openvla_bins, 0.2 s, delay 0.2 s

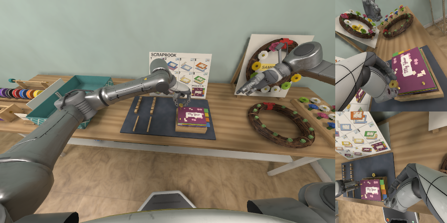R 347 -98 533, -83 55 -2, 5 12 99, 5, tips 16 35 135, 17 66 135, 7 47 80, -11 44 71. L 75 -40 626, -1 66 75, -97 19 -17, 17, tips 16 -32 134, 26 -65 135, 7 -66 135, -11 -46 60. Base. Head -3 48. Camera 569, 0 -67 -75

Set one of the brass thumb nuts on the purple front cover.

128 128 128 128 128 128 13 128 128 128 128 128 128 128 128 128 128 128 128 128 129 129 128 128 128 6 128 128 128 128 128 128 128 128 128 128 128 128 128 128 128 128 128
